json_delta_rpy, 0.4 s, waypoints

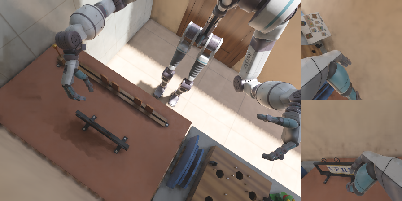R 730 -371 183, 7 68 -73, 99 -10 0, 34, tips 21 31 153, 30 85 155, 6 85 154. L 581 365 434, 58 -81 -7, -79 -59 16, 119, tips 21 13 152, 30 -130 154, 6 -130 154. Base. Camera 912 -35 977, -38 -5 -92, -48 86 15

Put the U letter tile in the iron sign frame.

{"right": {"position": {"x": -92.8, "y": 121.6, "z": -16.2}, "rotation": {"roll": -1.0, "pitch": 0.7, "yaw": 1.6}, "thumb": {"thumb_x": -0.1, "thumb_y": 0.0, "thumb_z": 0.0}, "index": {"index_x": 0.0, "index_y": 0.2, "index_z": 0.0}}, "left": {"position": {"x": 1.3, "y": 0.3, "z": -0.6}, "rotation": {"roll": 0.0, "pitch": 0.1, "yaw": 0.0}}, "base": {"forward": 0.1, "left": 0.1, "turn_left": 0.0}}
